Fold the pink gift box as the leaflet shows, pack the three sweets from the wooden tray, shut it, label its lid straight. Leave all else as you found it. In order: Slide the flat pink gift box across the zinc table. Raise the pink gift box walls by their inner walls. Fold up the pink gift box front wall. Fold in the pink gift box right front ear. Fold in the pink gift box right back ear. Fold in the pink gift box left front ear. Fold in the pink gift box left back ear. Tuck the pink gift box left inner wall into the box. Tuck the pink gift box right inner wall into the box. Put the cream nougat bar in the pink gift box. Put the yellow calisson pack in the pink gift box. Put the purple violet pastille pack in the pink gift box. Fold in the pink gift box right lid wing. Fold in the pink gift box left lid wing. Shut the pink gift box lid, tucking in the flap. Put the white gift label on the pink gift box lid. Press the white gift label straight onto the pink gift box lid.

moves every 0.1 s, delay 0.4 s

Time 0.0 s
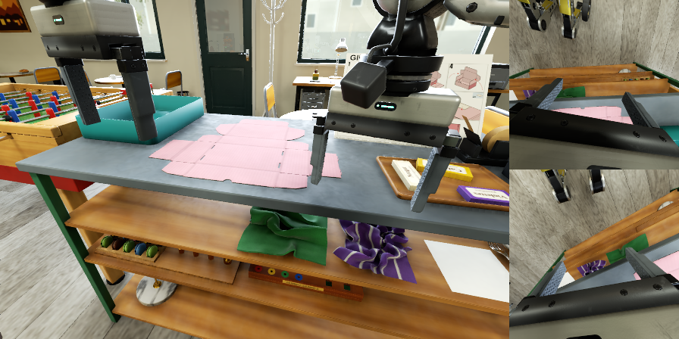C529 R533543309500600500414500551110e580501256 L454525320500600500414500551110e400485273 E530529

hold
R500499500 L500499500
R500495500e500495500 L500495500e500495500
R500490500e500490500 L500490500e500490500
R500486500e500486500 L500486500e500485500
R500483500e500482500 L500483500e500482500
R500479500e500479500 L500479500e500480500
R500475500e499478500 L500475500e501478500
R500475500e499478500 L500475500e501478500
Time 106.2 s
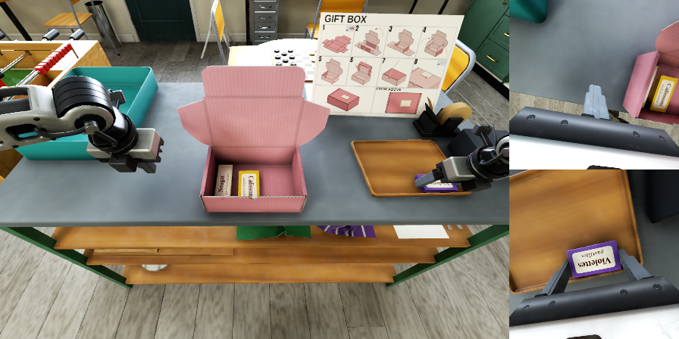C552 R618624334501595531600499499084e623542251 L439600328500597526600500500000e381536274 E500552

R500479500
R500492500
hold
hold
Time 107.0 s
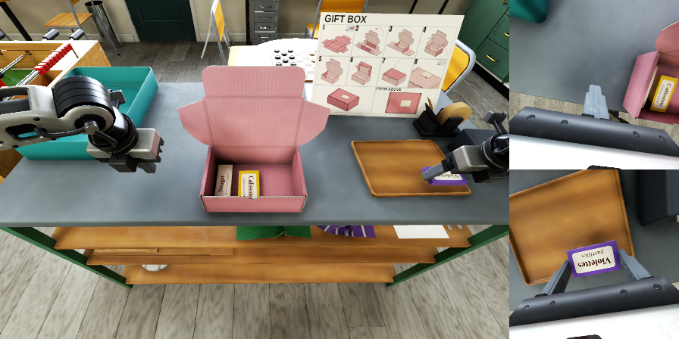C552 R618616334501595531600499499084e625539249 L439600328500597526600500500000e381536274 E500552

R458483498497517501500
R456489498497518501500
R455492498497518501500
R455491498497518501500
R455491498498519501500
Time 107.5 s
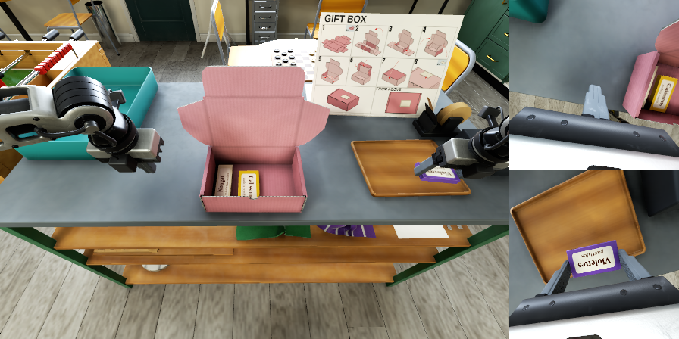C552 R609611333503596529599501485084e624539250 L439600328500597526600500500000e381536274 E500552

R456491498498519501500
R456492498498519500500e483507530
R455492498499519500500e480508531
R455493498499519500500
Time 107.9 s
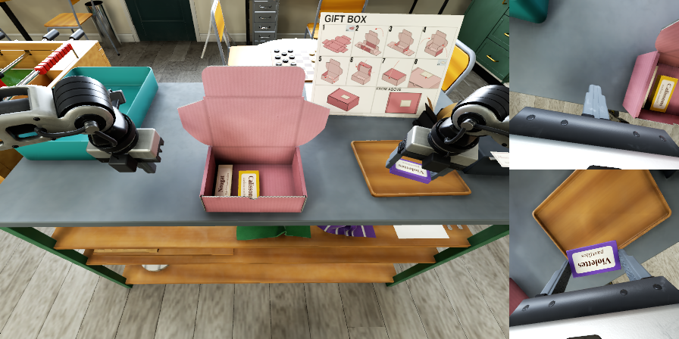C552 R589607332509597522591501458084e621542258 L439600328500597526600500500000e381536274 E500552

R455494498499519500500
R455496499499519499500
R455498500500518499500
R455499501500518499500
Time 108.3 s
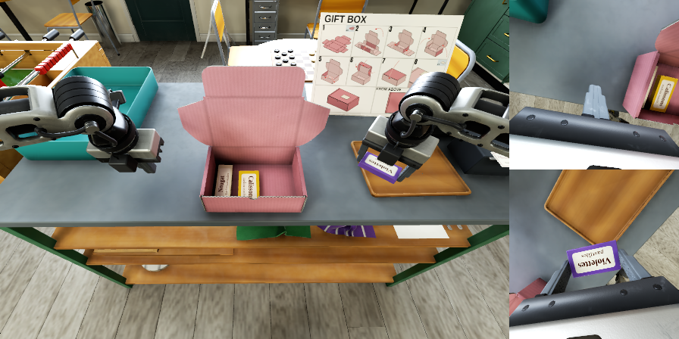C552 R569603332515597517575500434084e614547271 L439600328500597526600500500000e381536274 E500552

R454499501500519498500e461498530
R454499501501519498500e460485531
R455500502501518498500e459483527
R455501502501518498500e454492522
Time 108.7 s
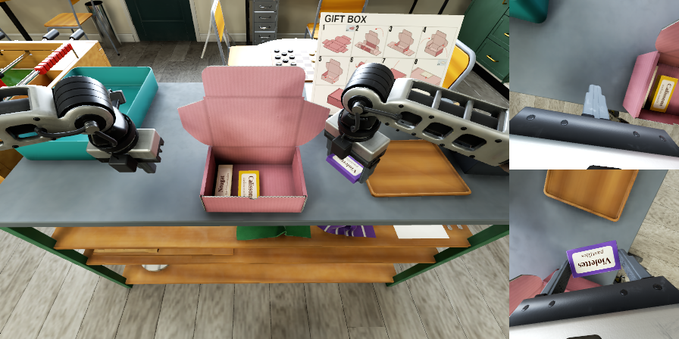C552 R549602331520597511553499415084e600552284 L439600328500597526600500500000e381536274 E500552

R455502503502518498500e452500516
R455503504502518497500
R458502504502517497500
R474501502501510499500
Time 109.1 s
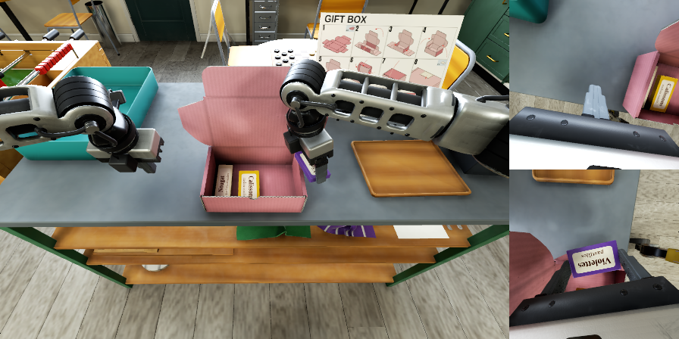C552 R528602332526596505527498404084e582549297 L439600329500597526600500500000e381536274 E500552

R492500500501503500500
hold
hold
hold
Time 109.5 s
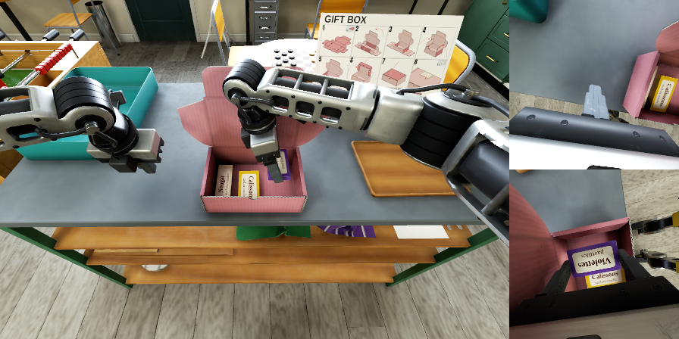C552 R510603334531595500501499400084e560549303 L439601328500597526600500500000e381536274 E500552

hold
R500519501
R500539501
R500544500
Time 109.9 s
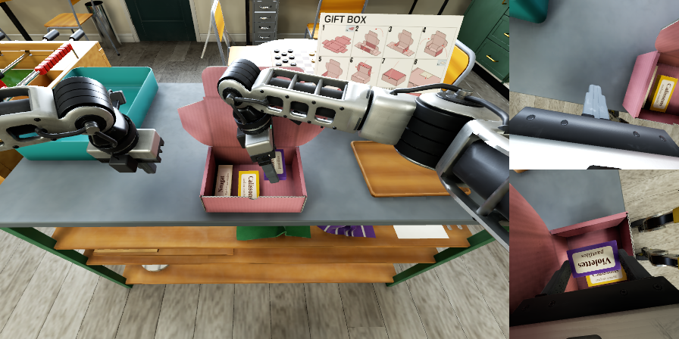C552 R509603334531595500500500400084e557549303 L439601328500597526600500500000e381536274 E500552

R500538500
R500525499
R500512500
R500505500
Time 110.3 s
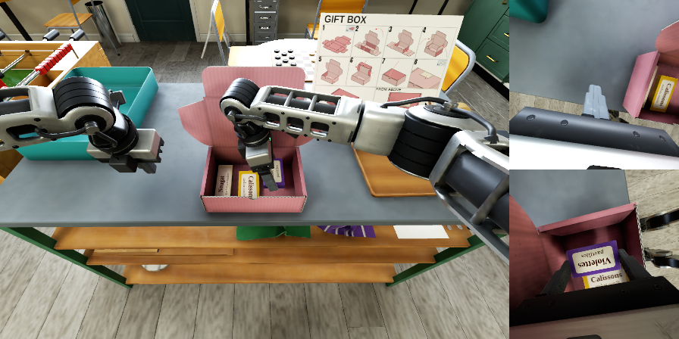C552 R509614334531595500500500400084e556553302 L439601328500597526600500500000e381536274 E500552

R500503500
hold
R500501500500500500510
R500500500500500500509
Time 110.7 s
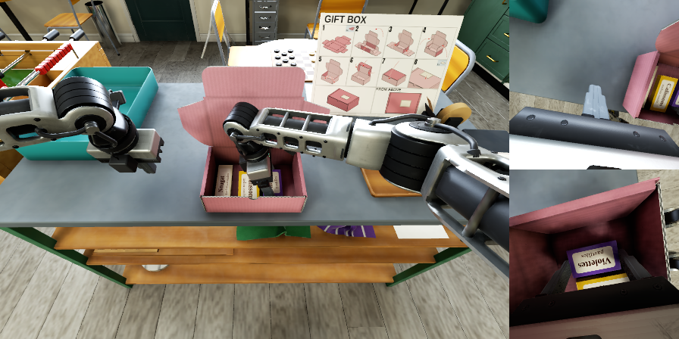C552 R509624334531595500500500400084e555558300 L439601328500597526600500500000e381536274 E500552

hold
hold
hold
hold
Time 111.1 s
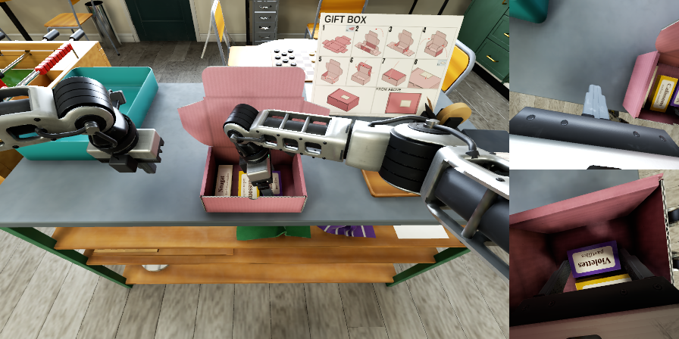C552 R509625334531595500500500400093e554558300 L439601328500597526600500500000e381536274 E500552

R500479499
R501458497
R503451496
R506455496500501501470
R516469496501501508500
R527483496502501514460
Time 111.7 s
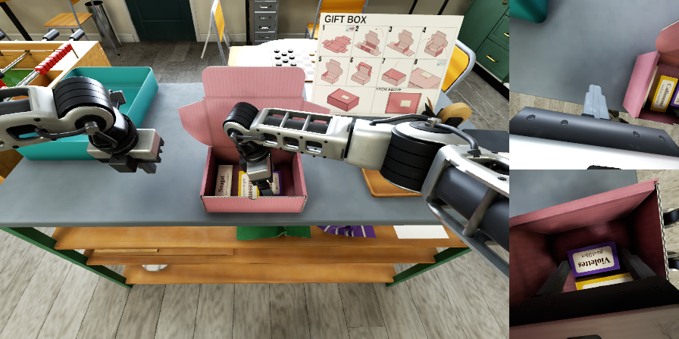C552 R509621334531595500500500400093e555557301 L439601328500597526600500500000e381536274 E500552

R532489495502502517470
R532490495502502518473
R531490497502502518500
R531490500502502518489
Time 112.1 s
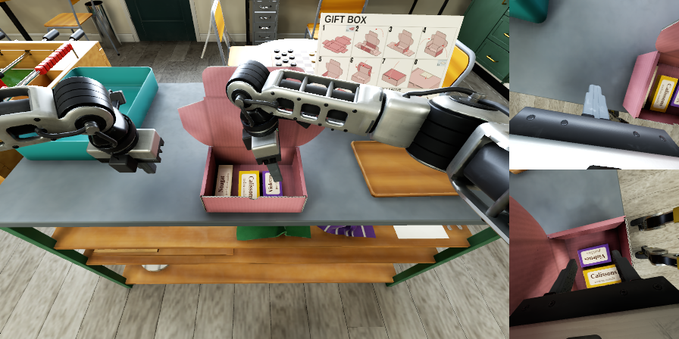C552 R513602332526597501499501400063e565550302 L439601328500597526600500500000e381536274 E500552

R530489503502502517500
R529489506502502517500
R529490509502502518500
R529490511502501518500 L502500500500500501510
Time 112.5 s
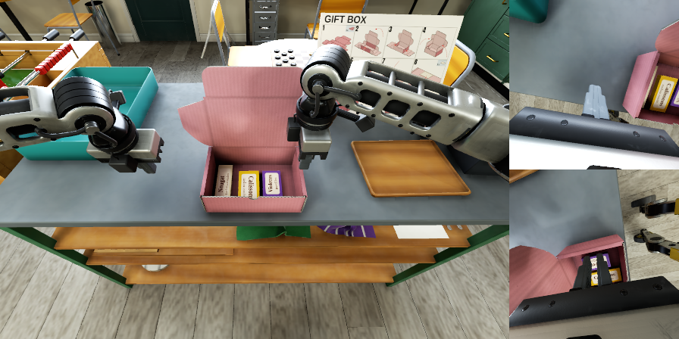C552 R527597330499600505495505400011e590551292 L439601328500597526600500500000e381536274 E500552

R528490513502501518500 L511501499500500501509
R525490516502502518500 L521503499500500500504
R521490519501502518500 L526504499
R516490521501501518500 L526503499500500500507e516501519
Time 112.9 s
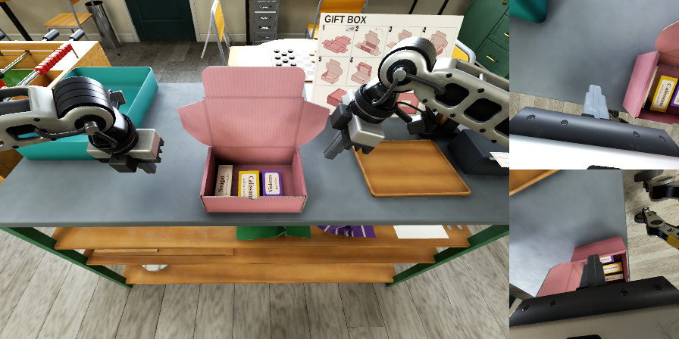C552 R540592332472596509491507401000e607550278 L439601328500597526600500500000e381536274 E500552

R510491525502501518500 L526503499
R506493528502502518500 L526503498500500500508
R502493530501502518500 L526504498
R498494530501501518500 L526504499500500500507
